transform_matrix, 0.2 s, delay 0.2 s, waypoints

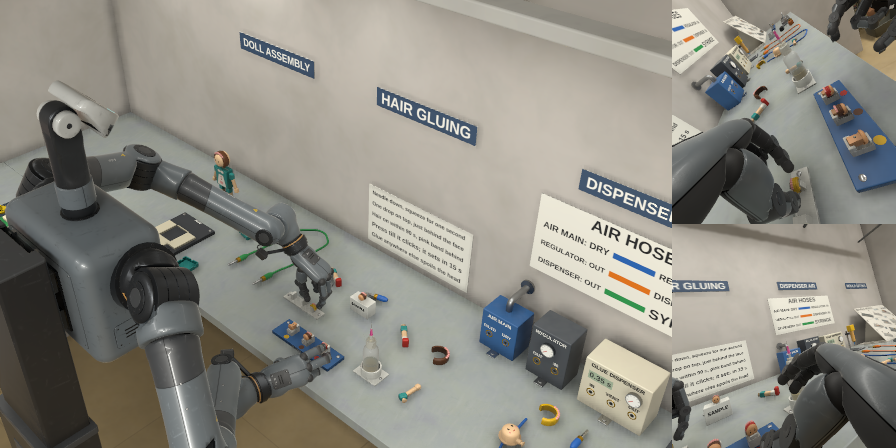R 398 -207 77, 84 32 -43, 50 -74 44, 57, tips 16 10 124, 27 84 125, 6 84 125, -13 40 66. L 568 -48 42, -1 0 -100, -28 96 0, 11, tips 16 -27 124, 25 -66 125, 6 -44 75, -13 -40 67. Camera -456 -1160 1334, 58 58 -58, 71 -71 -1
right matrix: 0.179 0.505 0.844 0.398 0.593 -0.740 0.317 -0.207 0.785 0.444 -0.432 0.077; gripper: 0.057; thumb: 0.016 0.010 0.124; index: 0.027 0.084 0.125; middle: 0.006 0.084 0.125; ring: -0.013 0.040 0.066
left matrix: -0.959 -0.283 -0.011 0.568 -0.283 0.959 0.001 -0.048 0.011 0.004 -1.000 0.042; gripper: 0.011; thumb: 0.016 -0.027 0.124; index: 0.025 -0.066 0.125; middle: 0.006 -0.044 0.075; ring: -0.013 -0.040 0.067

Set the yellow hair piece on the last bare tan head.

right matrix: 0.172 0.510 0.843 0.397 0.592 -0.737 0.325 -0.207 0.787 0.443 -0.428 0.077; thumb: 0.016 0.009 0.124
left matrix: -0.961 -0.276 -0.011 0.569 -0.276 0.961 0.000 -0.048 0.010 0.003 -1.000 0.027; index: 0.025 -0.065 0.125; middle: 0.006 -0.044 0.074
